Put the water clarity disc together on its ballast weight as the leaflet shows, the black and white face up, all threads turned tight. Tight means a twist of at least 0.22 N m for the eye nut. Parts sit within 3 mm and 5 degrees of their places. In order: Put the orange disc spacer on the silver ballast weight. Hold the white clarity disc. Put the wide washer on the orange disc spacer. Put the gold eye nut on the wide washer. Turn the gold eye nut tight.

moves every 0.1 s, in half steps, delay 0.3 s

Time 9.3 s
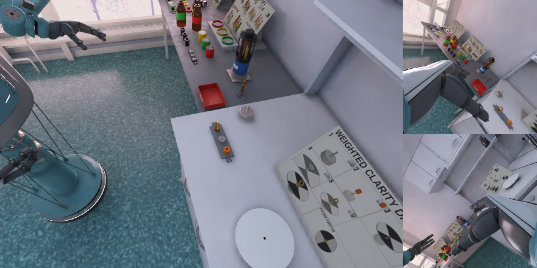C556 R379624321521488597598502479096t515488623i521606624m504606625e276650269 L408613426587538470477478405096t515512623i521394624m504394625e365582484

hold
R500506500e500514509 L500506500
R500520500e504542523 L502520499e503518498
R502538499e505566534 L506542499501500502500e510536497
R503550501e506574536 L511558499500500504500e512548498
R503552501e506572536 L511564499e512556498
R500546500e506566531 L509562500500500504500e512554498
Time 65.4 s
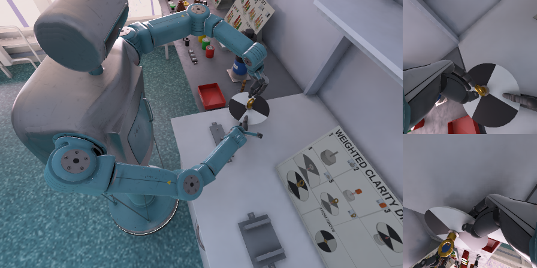C556 R561691405536499593500600501000t515536623i521549624m504550624e494654310 L567669422479597486421475444013t515467625i521439625m504439625e501610465

L494500497500378500500
L496500497500394500500
L496506497500418500500
L496506497501450502500
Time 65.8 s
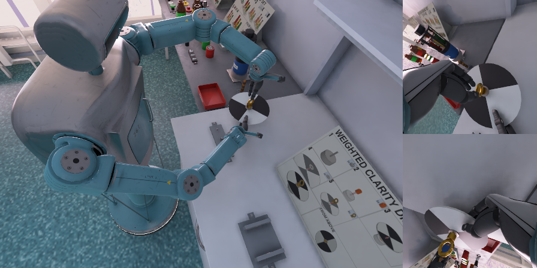C556 R561691405536499593500600501000t515536623i521549624m504550624e494654310 L566669422498597475493475403013t515467625i521439625m504439625e507609455

L499502498500478500500
hold
hold
L501516502501526502500
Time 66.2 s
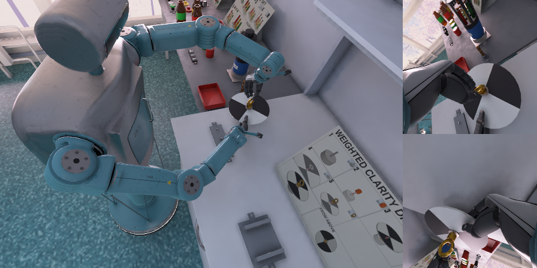C556 R561691405536499593500600501000t515536623i521549624m504550624e494654310 L566670421510597478542475413013t515467625i521439625m504439625e510612447

L504530503501554502500e494502517
L504532503500584500500e487498535
L505520502499606498500e482494546
L505510502500618500500e474492556
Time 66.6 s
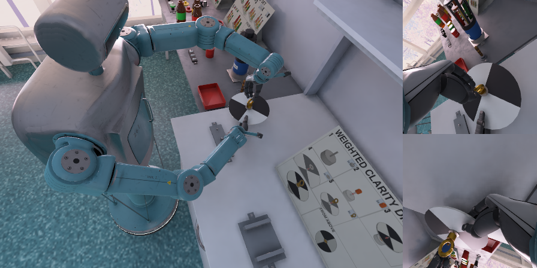C556 R561691405536499593500600501000t515536623i521549624m504550624e494654310 L566672421508597477532476408013t515467625i521439625m504439625e510612447

L507504501500622500500e473492554
L506502499500622500500
L505500497498622501500
L504500495498622501500t499499499e473500542
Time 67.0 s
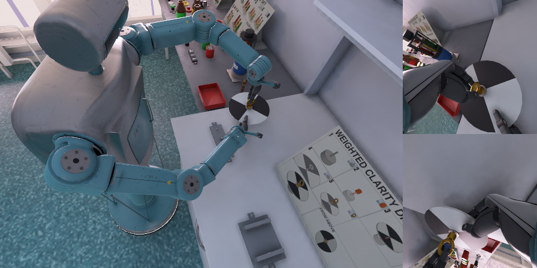C556 R561691405536499593500600501000t515536623i521549624m504550624e494654310 L566676422489597478460476412015t516468625i521438626m504439625e507611456

L504500495500622500500
L503500494500618500500
L502500495500616500500
Rt505531485m501491495 L502500495500614500500t498499500i501501500
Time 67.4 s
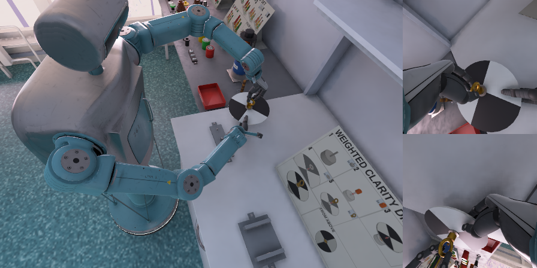C556 R561691405536499593500600501000t515536623i521549624m504550624e494654310 L567676422476597494406475476015t516468625i521438626m504439625e501611466

L500500496500612500500
Rm500490494 L499500494500614500500t498498499e517514477
Rm499489493 L497500495501616502500i500501499
L495500496501618502500
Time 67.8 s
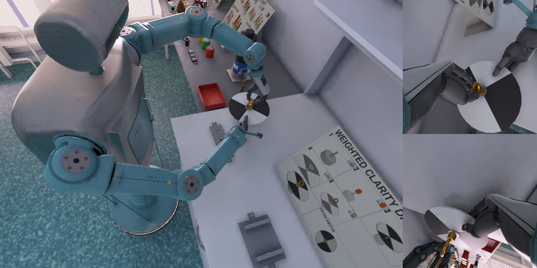C556 R561691405536499593500600501000t515536623i521549624m506550624e494654310 L567676421479597514419475553015t515469625i521438626m504439625e499614468

Rm501492496 L495500496500620500500
Rm502495498 L497494499500562500500t499498500
Rm502493497 L503482501500468500500t500493498i499504499m500502499e493484516
Rm501491495 L505472504503402501500t501487496i499507498m500504498e475470546
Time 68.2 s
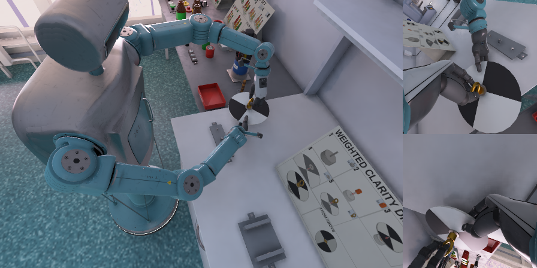C556 R562691405536499593500600501000t515536623i521549624m502550623e494654309 L567676421496597525485475596015t515469624i522438625m504439625e504617462

L503472505500384500500t501488496i499507498e469468552
Rm500490494 L503480505500384500500t500505502i500497501m500498501
Rm499489493 L503488505500384500500
L500494504499384498500
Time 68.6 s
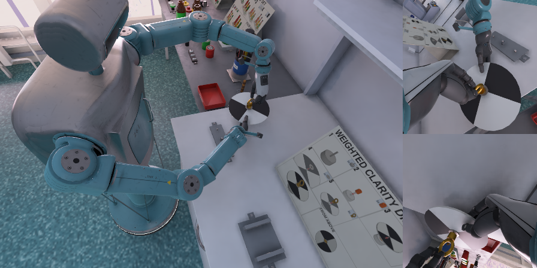C556 R561691405536499593500600501000t516536623i521549624m506550624e494654310 L567672421490597524461474588003t516460622i521444624m504442624e503615462

L500498504499384498500
Rm500491495 L498500505499382498500e503482494
L498500505499380498500
L497500504500378500500
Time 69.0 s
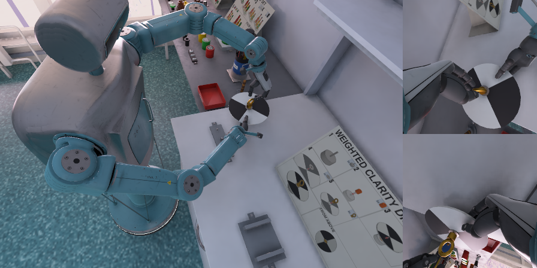C556 R561691405536499593500600501000t516536623i521549624m505550624e494654309 L567670422476597509408475530013t515467624i521439625m504439625e499610469

Rm499489494 L497500502500378500500e527490458
L495500503500378500500
L494500501500378500500
L493502499500378500500e529506445
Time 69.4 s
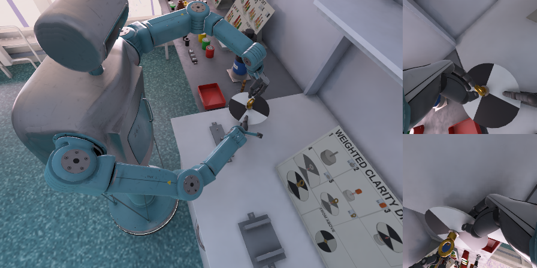C556 R561691405536499593500600501000t516536623i521549624m506550624e494654310 L567670422478597487418475449013t515467624i521439625m504439625e501608465

L495500498502378499500
L495500498502388499500
L495504496500410500500
L498512497500448500500
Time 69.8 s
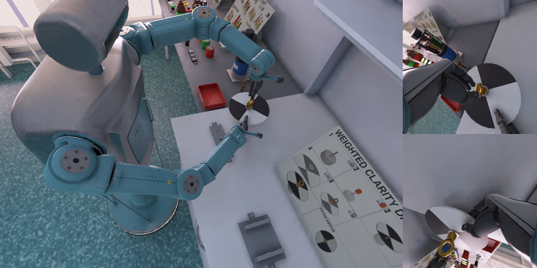C556 R561691405536499593500600501000t516536623i521549624m506550624e494654310 L566669422497597475487475404013t515467624i521439625m504439625e507608455

L500524500501502502500e503504494
L504530503500552500500
L505526504500590500500
L504518503500612500500
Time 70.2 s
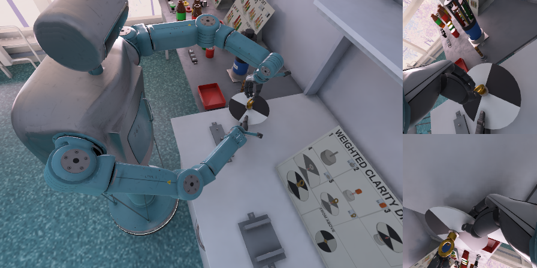C556 R561691405536499593500600501000t516536623i521549624m506550624e494653310 L566671421509597478537476410013t515467624i521439625m504439625e510611447

L505508502500622500500e476492555
L506502499500622500500e475486550
L505502497501622502500i501500500
L505500497499622503500
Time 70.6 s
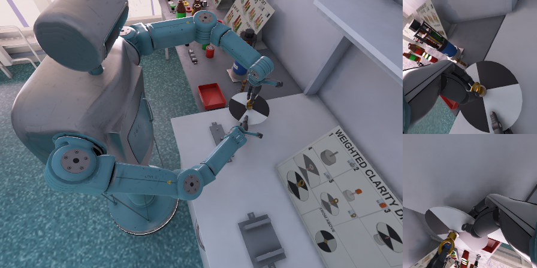C556 R561691405536499593500600501000t516536623i521549624m506550624e494654310 L566676422493597477473476407015t516468625i521438625m504439625e508611454

L504500495498622501500t499499499i501501500
L504500495498620501500t498499499e480506530
L503500494500618500500
L502500495500616500500t498498500
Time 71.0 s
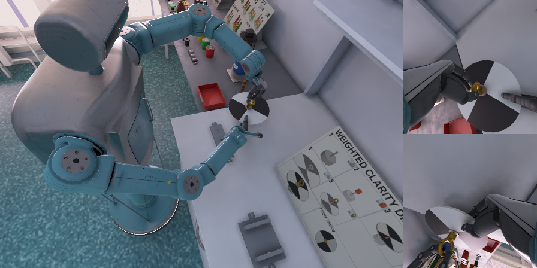C556 R561691405536499593500600501000t516536623i521549624m506550624e494654310 L567676422476597491411475462015t516468625i521438625m504439625e502610464

L499500494500614500500i500501500
L500500496498612501500t499498500
L498500497500612500500i499501500
L497502495500616500500i499502500e525514463
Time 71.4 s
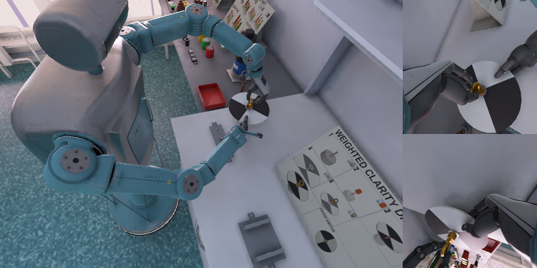C556 R561691405536499593500600501000t516536623i521549624m506550624e494653310 L567676422477597512413474542015t515468624i522438625m504439625e499612468

L495502496500620500500
L496498497500610500500
L499490498500534500500t499498499
L503480501503444501500e487480526
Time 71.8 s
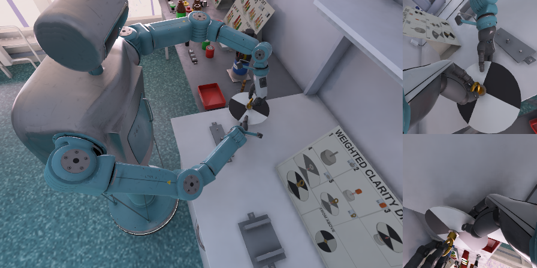C556 R561691405536499593500600501000t516536623i521549624m506550624e494654310 L567676421493597524471475592015t515468625i521439626m504439625e502616464

L505472504503394501500t499497499e472468548
L505472504500384500500t500499500i500499500e469468547
L505480504499384498500t501501501e473474538
L503490505499384498500e483472523
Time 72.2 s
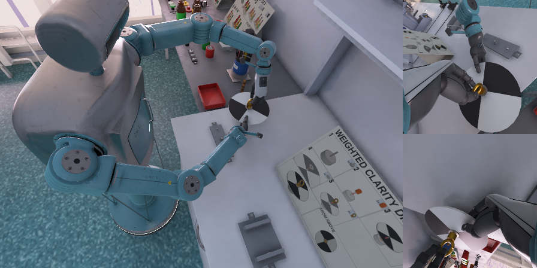C556 R561691405536499593500600501000t516536623i521549624m506550624e494654309 L567673421493597525475474593013t514467624i521440626m504439625e504616460

L501496506499384498500
L498498505499382498500
L498502505500382500500
L498500505500380500500e518486474
